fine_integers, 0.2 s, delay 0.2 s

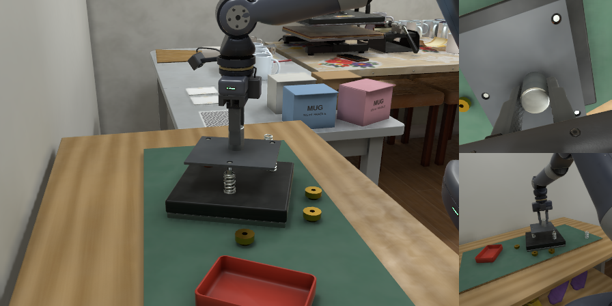R 611 143 136, 0 -1 -100, 0 -100 1, 30. Base. Camera 465 999 444, 17 -91 -37, -98 -18 0
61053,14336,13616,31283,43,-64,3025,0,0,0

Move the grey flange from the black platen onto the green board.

62360,11436,16386,31300,43,-45,0,-4,7,1
